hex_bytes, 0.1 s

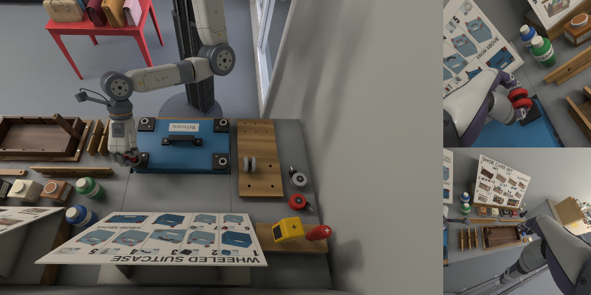R -431 258 571, 0 100 0, -63 0 -78, 96, tips 15 -12 123, 21 106 124, 4 106 125, -13 107 122, -28 104 102. L -289 636 326, 0 100 0, 3 0 100, 30, tips 15 -23 124, 24 -68 125, 6 -68 126, -10 -43 56, -22 -42 51. Base. Camera 723, 1 87 49, 100 -1 0

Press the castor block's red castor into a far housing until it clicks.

800800800800800800000800800800800800800800800800800800800800800800802804835800800800D87800800800800800800800800800800800800800800800800800800
